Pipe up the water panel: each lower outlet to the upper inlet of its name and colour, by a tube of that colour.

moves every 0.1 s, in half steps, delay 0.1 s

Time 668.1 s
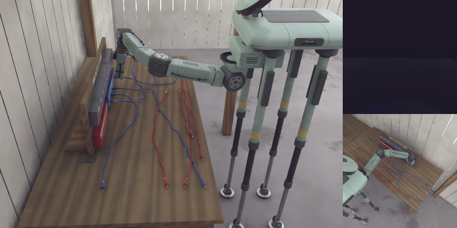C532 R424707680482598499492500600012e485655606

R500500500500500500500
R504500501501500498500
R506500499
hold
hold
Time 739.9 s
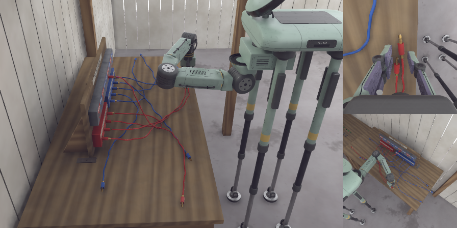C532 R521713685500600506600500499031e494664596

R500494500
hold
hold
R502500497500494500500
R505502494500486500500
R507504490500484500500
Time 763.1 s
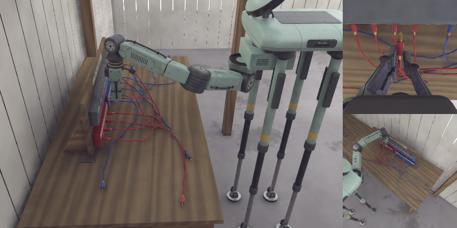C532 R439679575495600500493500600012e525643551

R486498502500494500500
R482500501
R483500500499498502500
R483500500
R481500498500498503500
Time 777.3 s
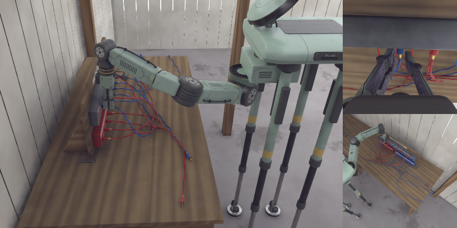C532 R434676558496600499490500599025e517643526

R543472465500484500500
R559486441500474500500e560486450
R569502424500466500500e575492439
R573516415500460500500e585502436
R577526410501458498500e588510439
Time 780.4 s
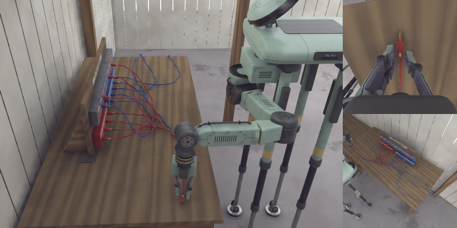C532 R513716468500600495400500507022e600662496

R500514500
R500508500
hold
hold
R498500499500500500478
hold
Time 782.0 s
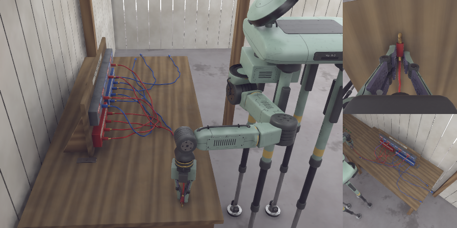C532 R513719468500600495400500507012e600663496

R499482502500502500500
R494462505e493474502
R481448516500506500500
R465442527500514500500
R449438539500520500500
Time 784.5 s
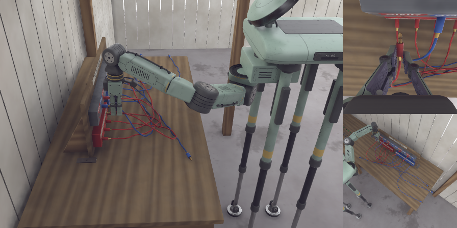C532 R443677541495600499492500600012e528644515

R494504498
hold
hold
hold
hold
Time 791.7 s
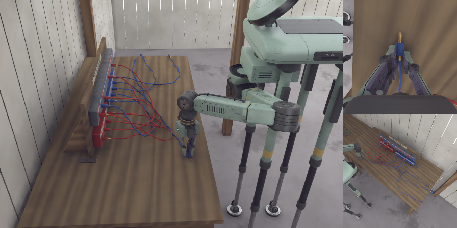C532 R518719529502600495407500464013e601651499

hold
hold
hold
R499482502
R492460504500502500500
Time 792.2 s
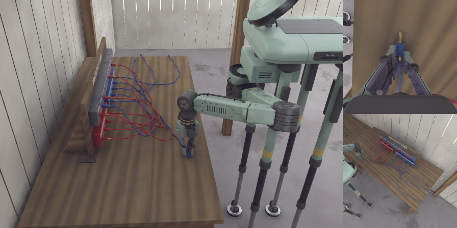C532 R518718529502600495407500464012e601650499

R478446513500510500500
R460442523500518500500e453472500
R438436533500526500500e426466499
R422432541500532500500e404466501
R411430549500538500500e394468506
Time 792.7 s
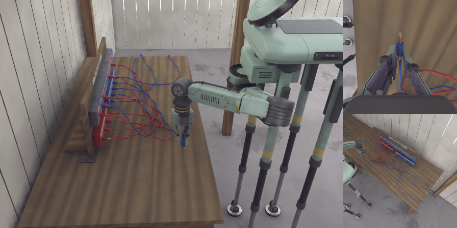C532 R510705534501600495403500475012e591645499

R410432550500538500500e393472513
R407430551500540500500e393474520
R407432551502540501500e395476527
R409432552500540503500
R411436553499540502500
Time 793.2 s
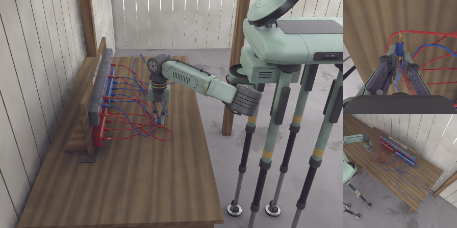C532 R486686547500600495401501511012e562637503

R414444558499548502500
R422458564499554502500
R435476567500558503500e423500543
R447490568502560501500e433504540
R454498565502558501500
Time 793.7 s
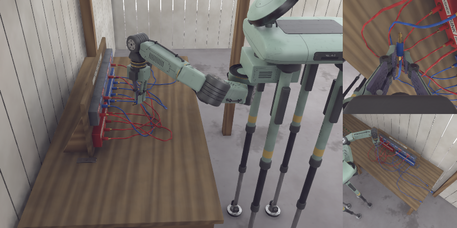C532 R464673563498600495416501555012e536634515

R458500566500558500500
R459500565499558502500
R459500565500558503500
R457502565502556501500e451510546
R455506561500554500500
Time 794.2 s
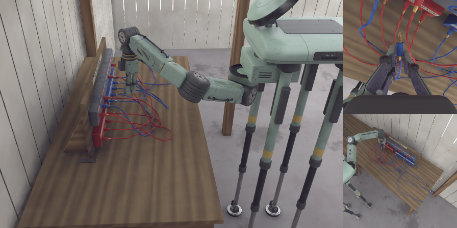C532 R453672581495600497457500590012e520638526

R450514550499546502500
R449524535500534503500
R455528517502518501500
R465526507502508501500
R480516500
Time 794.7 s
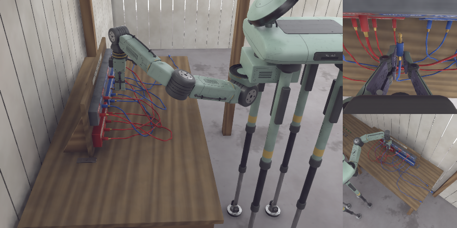C532 R440677592495600499492500600012e509643537

hold
hold
hold
R494500498
R488500499500498500500
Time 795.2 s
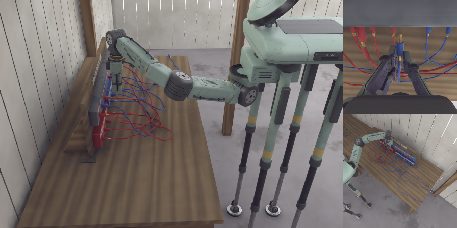C532 R437679592494600500493500600012e508644538

R483500500
R483500500
R481500498499498502500e495494514
R480500497e496492512
R478500496500498503500
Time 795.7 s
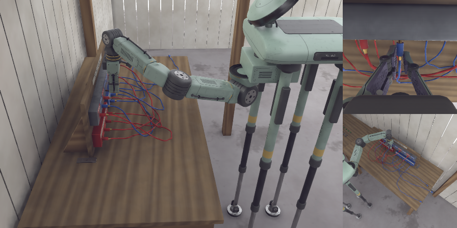C532 R433679592495600499491500600012e506644541

R474502495501498506500
R476502495500498507500
R475502494
R472502494
R472502494498496509500
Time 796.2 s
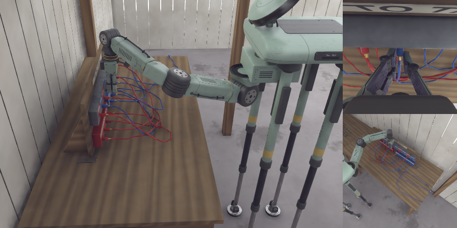C532 R431679592495600500491500600012e504644543

R472502494
hold
hold
hold
R486502495501498506500
R494500498500500503500
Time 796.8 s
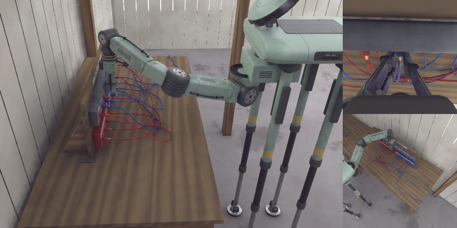C532 R430679592495600499491500600012e504644544

R501500498
R504500501500500500500
R506500499
hold
hold
R506500499500500497510
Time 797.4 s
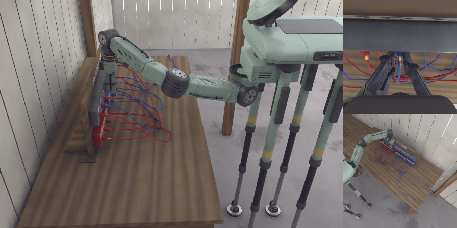C532 R430679592494600499491500600012e504644543

R506500499500500497508
hold
hold
R503490502500502500510
R511474506
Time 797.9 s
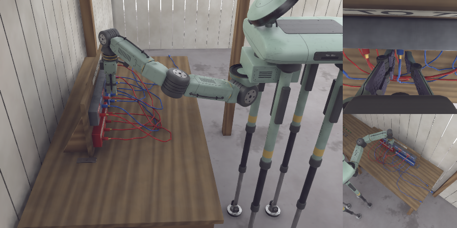C532 R431679592496600499491500600020e504644543

R524464518500506500500
R537466537500514500500e509478504
R549476559500524500500e505482506
R559486581500534500500e499490512
R563496592501538498500e493496520
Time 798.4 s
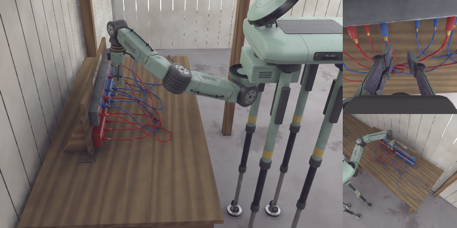C532 R440671602495600500505500600030e506640544

R566500599501542498500e487500528
R568500603500544500500e484498535
R568500606500544500500e482498544
R568508603501542498500e480502547
R568518603501542498500e477510550
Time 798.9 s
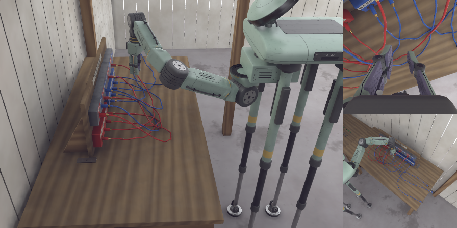C532 R458671629495600502543501590030e503639552

R563532597501540498500e477514550
R561548593501538498500e477522550
R559558589500536500500e477526550
R557564587502536501500e478530553
R557568585503536500500e480532557
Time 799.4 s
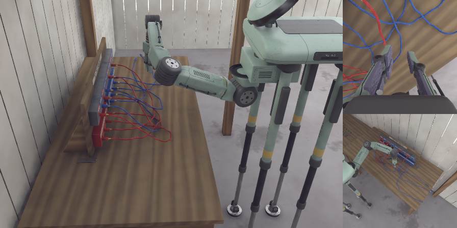C532 R476684657496600503575501567030e495645569

R555568583501534498500e482534561
R555568583501534498500e484534568
R553566582502534501500e489532569
R547556570502530501500e493530560
R540548560501526498500e496524552
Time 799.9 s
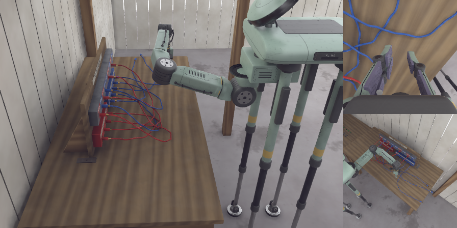C532 R490702679498600504591500540030e492653587

R533540549501520498500e498522546
R526530539502516501500
R516520525502510501500
hold
hold
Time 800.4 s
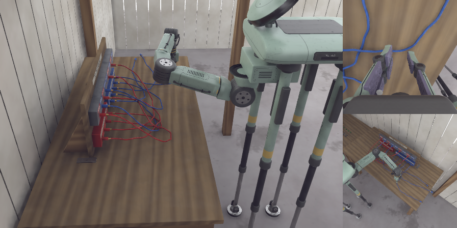C532 R496709688498600505596500529030e491657595

hold
hold
R500500500 B500499500
B500495500
B499491500
B499486500
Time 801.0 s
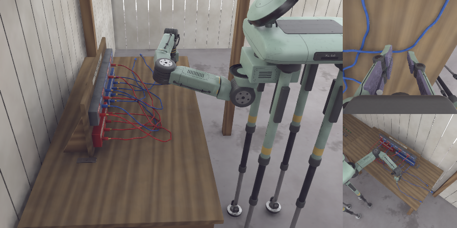C532 R496709689498600505596500529030e491657597

B499482500
B499477500
B499474500
B499470500
B498467501
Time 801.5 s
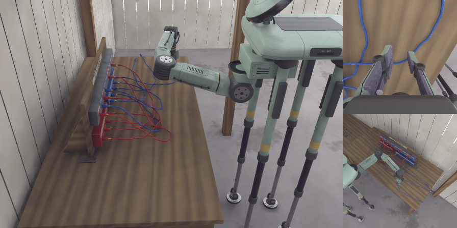C532 R496709700498600505596500529030e491657609

B498464501
B498461500
B498459500
B498457500
B498457500
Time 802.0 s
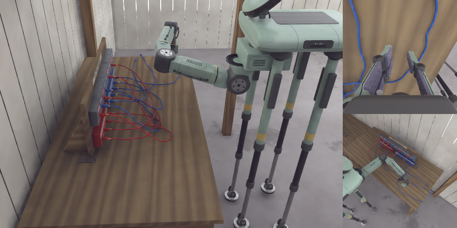C532 R495709718498600505596500529030e491657625

B498456500
B498455501
B498456501
B498457500
B498459500
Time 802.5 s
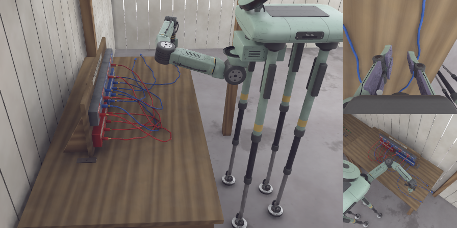C532 R495709742498600505596500529030e490657649

B498461500
B498463500
B498466500
B498469501
B499472501
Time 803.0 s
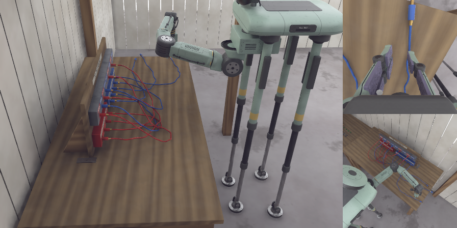C532 R494709762498600505596500529030e490657669

B499476500
B499481500
B499485500
B500490500
B500495500
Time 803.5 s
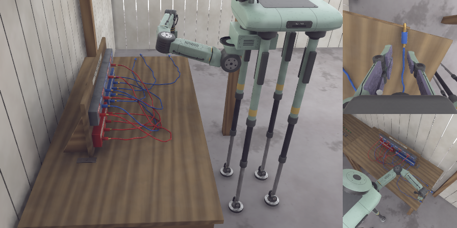C532 R494709774498600505596500529030e489657681

hold
hold
hold
hold
R504514505500500500492
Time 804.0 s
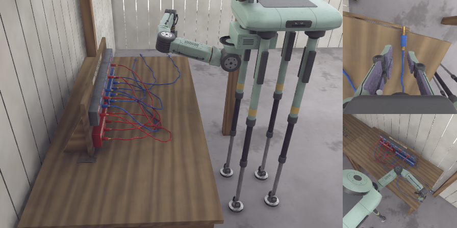C532 R494709775498600505596500529030e489657682

R508528509
R509536512
R506536509500502500500
R504530505
R503524502
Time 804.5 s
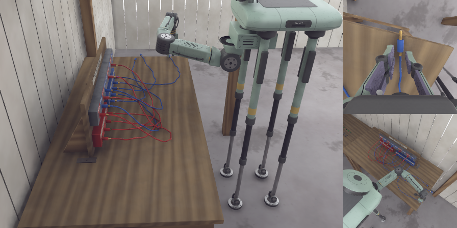C532 R495717777499600505596500528022e489662685

hold
hold
hold
R498500499500500500478
hold
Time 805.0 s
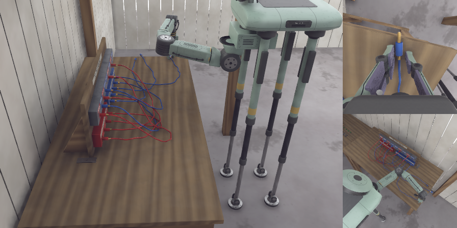C532 R495719778499600505596500528022e489663685

R500502500
hold
hold
hold
hold
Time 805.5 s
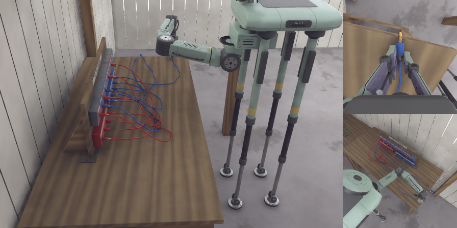C532 R495719778498600505596500528012e489663685

hold
hold
hold
R500480497500498500500e502482497
R493460492
